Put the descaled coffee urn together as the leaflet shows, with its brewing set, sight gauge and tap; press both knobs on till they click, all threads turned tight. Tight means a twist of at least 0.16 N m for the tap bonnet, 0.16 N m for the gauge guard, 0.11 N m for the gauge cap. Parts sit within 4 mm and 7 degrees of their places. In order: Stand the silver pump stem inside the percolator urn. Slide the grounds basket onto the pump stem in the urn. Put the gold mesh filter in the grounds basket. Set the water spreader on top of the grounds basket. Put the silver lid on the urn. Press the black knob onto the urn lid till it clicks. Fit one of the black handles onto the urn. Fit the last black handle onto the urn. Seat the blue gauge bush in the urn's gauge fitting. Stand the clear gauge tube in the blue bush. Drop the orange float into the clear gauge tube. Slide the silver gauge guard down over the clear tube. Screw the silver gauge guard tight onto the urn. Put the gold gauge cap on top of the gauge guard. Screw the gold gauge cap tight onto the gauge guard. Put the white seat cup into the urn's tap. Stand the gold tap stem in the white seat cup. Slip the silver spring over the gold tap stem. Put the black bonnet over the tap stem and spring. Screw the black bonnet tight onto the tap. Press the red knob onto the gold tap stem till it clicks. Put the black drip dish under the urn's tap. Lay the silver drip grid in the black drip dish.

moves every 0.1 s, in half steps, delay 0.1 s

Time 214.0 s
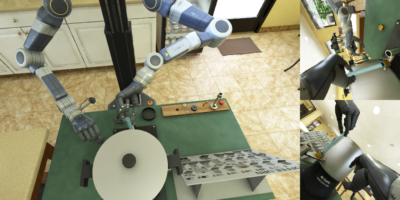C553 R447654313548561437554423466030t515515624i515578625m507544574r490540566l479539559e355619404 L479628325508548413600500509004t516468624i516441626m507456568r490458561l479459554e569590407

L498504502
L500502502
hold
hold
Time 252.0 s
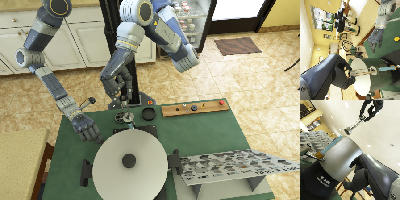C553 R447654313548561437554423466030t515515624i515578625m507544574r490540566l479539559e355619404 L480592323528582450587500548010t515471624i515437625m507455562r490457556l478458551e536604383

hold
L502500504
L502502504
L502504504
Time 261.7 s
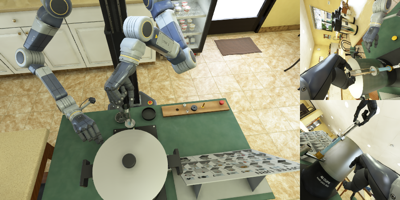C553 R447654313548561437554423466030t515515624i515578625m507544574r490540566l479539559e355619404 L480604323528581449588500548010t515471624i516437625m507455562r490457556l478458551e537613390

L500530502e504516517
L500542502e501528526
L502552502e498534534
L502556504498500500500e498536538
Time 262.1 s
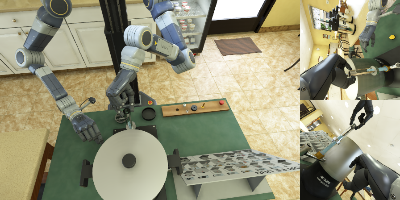C553 R447654313548561437554423466030t515515624i515578625m507544574r490540566l479539559e355619404 L480612323528581449587500548010t516470624i516436626m507455562r490457556l478458551e537616393

L502556504
L500550502
L500542502
L502530502
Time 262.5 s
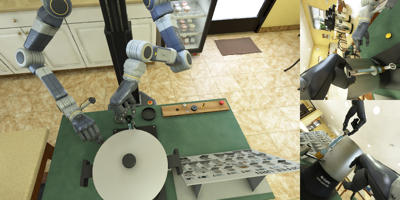C553 R447654313548561437554423466030t515515624i515578625m507544574r490540566l479539559e355619404 L480625323528581449587500548010t516470624i516436626m507455562r490457556l478458551e536625403

L502520502
L500512502
L500506502
hold
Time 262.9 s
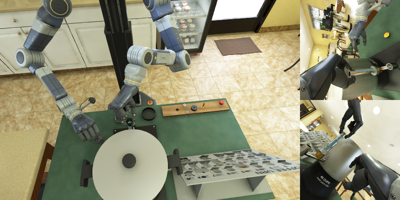C553 R447654313548561437554423466030t515515624i515578625m507544574r490540566l479539559e355619404 L480628323528581449587500548010t516470624i516436626m507455562r490457556l478458551e536627405

L502500504
hold
hold
L500498502
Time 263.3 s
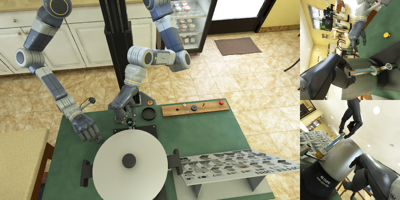C553 R447654313548561437554423466030t515515624i515578625m507544574r490540566l479539559e355619404 L480628323528581449587500548010t516470624i516436626m507455562r490457556l478458551e535627405

hold
hold
hold
hold
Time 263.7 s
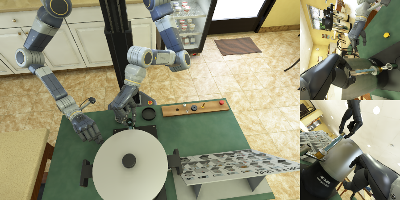C553 R447654313548561437554423466030t515515624i515578625m507544574r490540566l479539559e355619404 L480628323528581449587500548010t516470624i516436626m507455562r490457556l478458551e535627405

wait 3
L500500502
hold
L500502502
L500502502
L500504502
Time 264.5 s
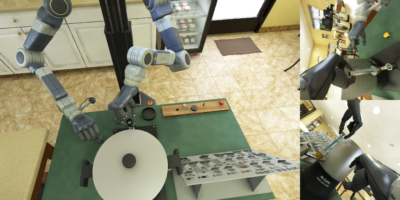C553 R447654313548561437554423466030t515515624i515578625m507544574r490540566l479539559e355619404 L480629323528581449587500548010t516470624i516436626m507455562r490457556l478458551e535627406

L500506504
L500508504
hold
L502506502
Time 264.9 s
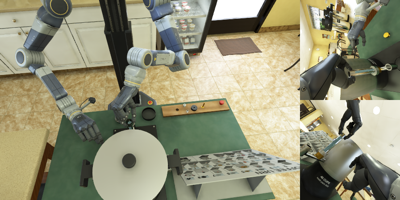C553 R447654313548561437554423466030t515515624i515578625m507544574r490540566l479539559e355619404 L480630323528581448587500548009t515470624i515436626m507455562r490457556l478458551e535628406

hold
hold
hold
hold
L506500503502538500500
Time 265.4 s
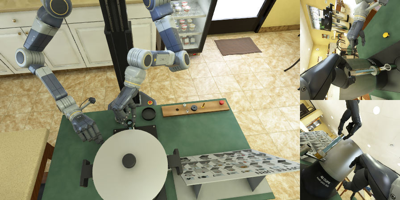C553 R447654313548561437554423466030t515515624i515578625m507544574r490540566l479539559e355619404 L480631323528581449588500548010t516470624i516436626m507455562r490457556l478458551e535628407

L512500503504578500500
L516500504504594500500
L514502501502598500500
L514502499502602502500t500489497i502514496
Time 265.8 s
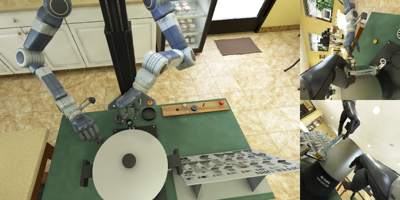C553 R447654313548561437554423466030t515515624i515578625m507544574r490540566l479539559e355619404 L481631324503582443600499504009t516470624i515436626m507455562r490457556l478458551e543623406

L512500497502606502500
L511500493500604502500
L507500493500600500500
L505498494500580500500t500494498i501509498
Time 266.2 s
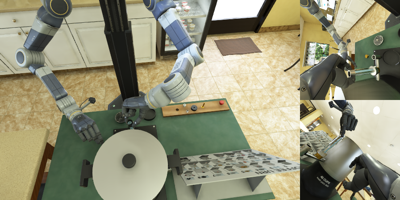C553 R447654313548561437554423466030t515515624i515578625m507544574r490540566l479539559e355619404 L482631323458582461568500427009t515469624i515435626m507455562r490457556l478458551e542605387

L502498498500542500500t500499500i500502500
L500498502500512500500t500501500i500499500
L500498504500502500500t499503500i500498499
Lt499504500i500497499
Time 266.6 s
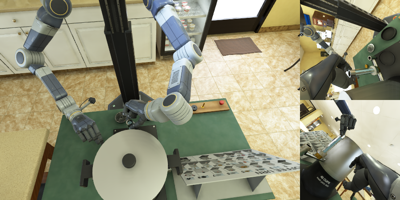C553 R447654313548561437554423466030t515515624i515578625m507544574r490540566l479539559e355619404 L482631323449582474546500411011t516471624i515434626m507455562r490457556l478458551e538600382

Lt499505500i500495500m500500502r500501501l500501501
Lt500503500i500496500m500501506r500501502
Lt500502500i500499500m500502507r500502506l501502505
L500500504500486500500m499501507r500501504l501501504
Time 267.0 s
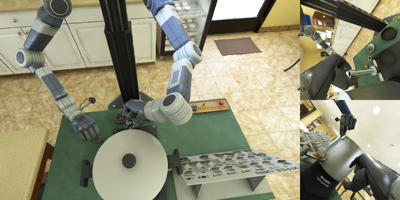C553 R447654313548561437554423466030t515515624i515578625m507544574r490540566l479539559e355619404 L482631323449582474545500411018t515475624i515429626m507456566r490458557l478459552e538600381

L499500508500450498500m499500506r500501506l501502504e535542546
L497500510500420498500m500500502r500501505l500500504e546566575
L495500512498402500500m500500502e537576590
L491498509498392500500m500499502l500500502
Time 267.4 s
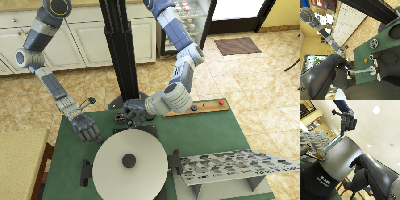C553 R447654313548561437554423466030t515515624i515578625m507544574r490540566l479539559e355619404 L482631323466583456578499438018t515476624i515429626m506457572r490460564l479461558e546613396

L487496507500392502500r500500501
L485496504498398502500
L488498501498404500500
L490498499498404500500
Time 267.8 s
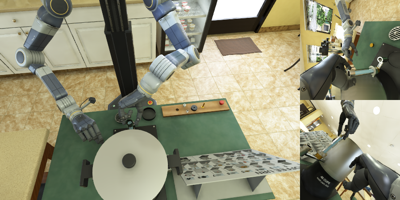C553 R447654313548561437554423466030t515515624i515578625m507544574r490540566l479539559e355619404 L481631324507582444599499512018t515476624i515430626m506456574r490460566l478461559e543624407

L490498497498402500500
L490498495498396500500
L491498493498396500500t500497500i500505500
L494496495498432498500t500496500i500506500
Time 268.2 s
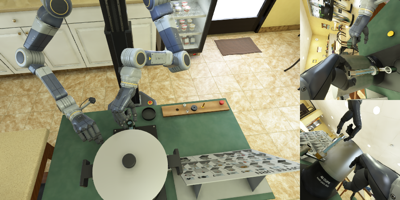C553 R447654313548561437554423466030t515515624i515578625m507544574r490540566l479539559e355619404 L480631323540583460572499570018t515476624i515430626m506456574r490460566l478461559e532626402

L498496502498474498500t500496500i500506500
Lt500496500i501506500
Lt500496500
Lt499500500i500503499
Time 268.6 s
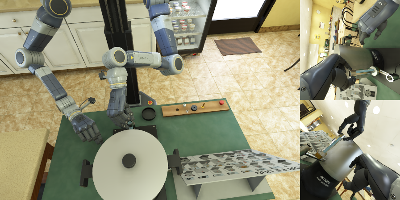C553 R447654313548561437554423466030t515515624i515578625m507544574r490540566l479539559e355619404 L480630323550582473547500588012t515472624i515435626m506456574r490460566l478461559e525624396

Lt500496499i501509498m500500499r500500499
Lt501491498i502513496m500500497r500500497l501499498
L504500502500508500500t501488496i502515495
L507502507502548498500m500500497r500500497l501499497
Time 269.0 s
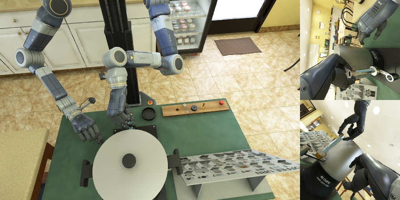C553 R447654313548561437553423466030t515515624i515578625m507544574r490540566l479539559e355619404 L480630323550582472548500588010t515471624i516437626m506456572r490460564l479461558e525624396

L509502511502590498500t501487497i502515496m500500497r500500497e572514558
L513500511500602502500m500500497r500500497l500500498e578504557
L513500509500598502500m500500497r500500497l500500498
L512502505500596500500i503516495m500500497r500500497l500500498
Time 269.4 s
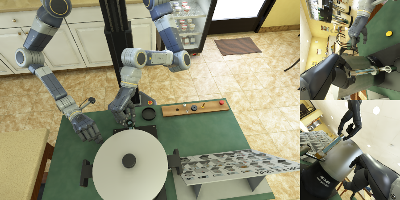C553 R447654313548561437554423466030t515515624i515578625m507544574r490540566l479539559e355619404 L480631324526582449590499544009t516469624i515435626m506456569r490460561l479460555e540625406

L512502503500596500500t500490497m500500497l500499498
L514502501502598502500t500490497i502515495m500500497r500499498l500499498
L514502497502602502500t500490497i502514496m500500497l500499498
L513502495502606500500t501489497i502515495m500500497r500499498
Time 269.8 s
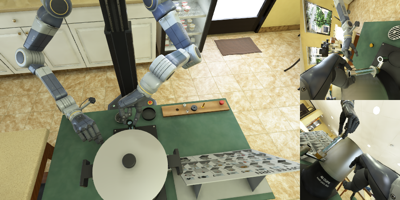C553 R447654313548561437554423466030t515515624i515578625m507544574r490540566l479539559e355619404 L481631324491582444598499482009t515470624i515436626m506456566r490460558l479459553e547618404

L511500493500604500500i503516495m500499498r499499499l500499499
L509500493500598500500t502488497
L507498495502572502500r499498499
L502498498502534500500
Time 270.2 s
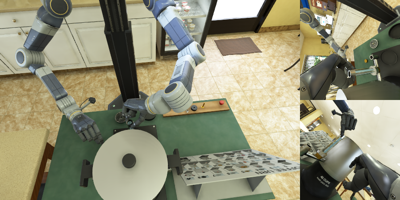C553 R447654313548561437554423466030t515515624i515578625m507544574r490540566l479539559e355619404 L482631323454582466558499419010t515470624i515436626m507455563r490458557l478458551e542603386

hold
L502500502498502500500
L502500502
hold
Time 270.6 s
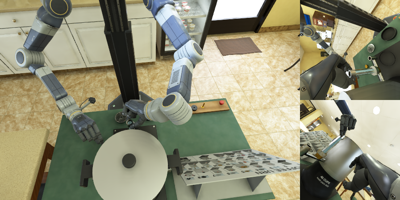C553 R447654313548561437554423466030t515515624i515578625m507544574r490540566l479539559e355619404 L482631323449582474545500411010t516470624i516436626m507455563r490457556l478458551e539599381

Lt500494499i501508498
Lt500501500i500501500
Lt500501500i500499500
Lt500503500i500497500
Lt500504500i500497500
Lt500505500i500495499m500500502r500501502l500501501
Lt500502500m500501506r501503503l501502505
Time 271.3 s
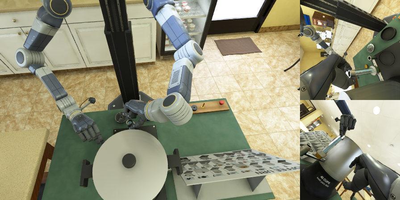C553 R447654313548561437554423466030t515515624i515578625m507544574r490540566l479539559e355619404 L482631323449582474545500411015t515474624i515433626m507455563r490457556l478458551e539599381

Lt500501500i500498500r500501505l500501503
Lm500500506r500501503l501501505
Li500501500m500500505r500500502l501501504
L500500504500480498500m500501504r500500502
